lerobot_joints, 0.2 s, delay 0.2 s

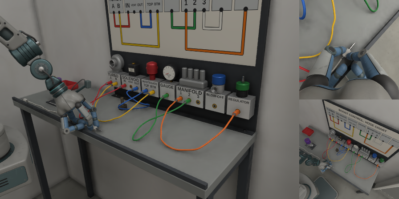R joints -93 101 10 142 17 1 158, 390 20 13, 38 -34 -86, -92 -23 -32, 26, tips 0 -25 162, 2 0 152, 0 20 124, -21 0 124. Torso joints 558. Base. Camera 60 -771 431, 57 74 -36, 78 -63 -5
{"j1.pos": -92.7, "j2.pos": 100.8, "j3.pos": 9.9, "j4.pos": 142.4, "j5.pos": 16.7, "j6.pos": 1.2, "j7.pos": 157.8, "grip.pos": 16, "thumb_x.pos": 0.0, "thumb_y.pos": -25.0, "thumb_z.pos": 161.5, "index_x.pos": 1.6, "index_y.pos": 0.0, "index_z.pos": 151.9, "middle_x.pos": 0.0, "middle_y.pos": 20.4, "middle_z.pos": 124.0, "ring_x.pos": -20.7, "ring_y.pos": 0.0, "ring_z.pos": 124.4, "t1.pos": 557.7, "forward.pos": 0.0, "left.pos": 0.0, "turn_left.pos": 0.0}

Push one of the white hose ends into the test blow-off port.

{"j1.pos": -92.4, "j2.pos": 100.6, "j3.pos": 10.2, "j4.pos": 142.2, "j5.pos": 16.7, "j6.pos": 1.7, "j7.pos": 157.6, "grip.pos": 7, "thumb_x.pos": 0.0, "thumb_y.pos": -13.2, "thumb_z.pos": 157.2, "index_x.pos": 1.6, "index_y.pos": 0.0, "index_z.pos": 152.1, "middle_x.pos": 0.0, "middle_y.pos": 21.2, "middle_z.pos": 124.7, "ring_x.pos": -20.5, "ring_y.pos": 0.0, "ring_z.pos": 123.9, "t1.pos": 557.4, "forward.pos": 0.2, "left.pos": 0.0, "turn_left.pos": 0.0}
